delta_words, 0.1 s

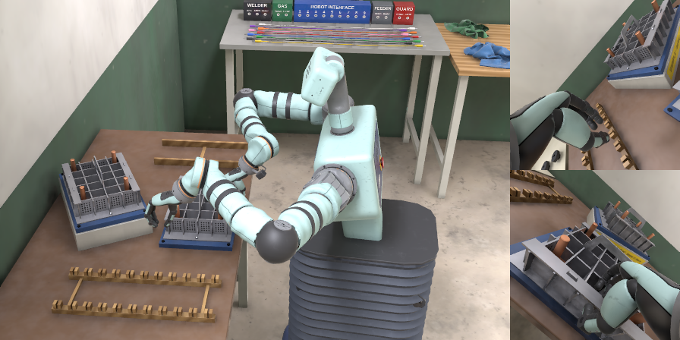R -73 1043 1524, -1 99 -12, -100 0 8, 16, tips 14 19 91, 14 59 92, 5 37 59. L -241 938 1273, -14 99 1, 99 14 -8, 14, tips 12 -26 105, 17 -52 105, 3 -52 105. Base. Camera 1105, 0 52 85, 100 0 0

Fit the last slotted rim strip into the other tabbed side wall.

R open 1t500500500i500500500m500500503 L open 1t500500500i500501500m500500500 B500500500
